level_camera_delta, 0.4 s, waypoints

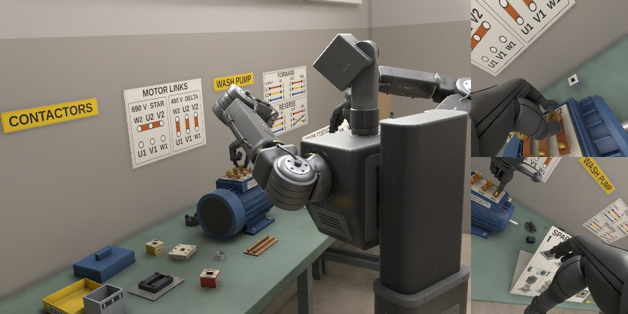R 328 298 1490, 0 100 0, -55 0 84, 81, tips 13 -10 103, 18 89 104, 3 90 105, -11 90 102, -24 88 86. L -6 400 1540, 0 100 0, 93 0 -36, 7, tips 13 -25 105, 13 -54 106, 5 -36 62, -8 -33 56, -18 -32 50. Base. Camera 599, -2 23 97, 100 7 0

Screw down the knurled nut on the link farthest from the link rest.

R499500499500500500500 L500499500500611499493t501487496i502512497m500500497r500500497l501500498
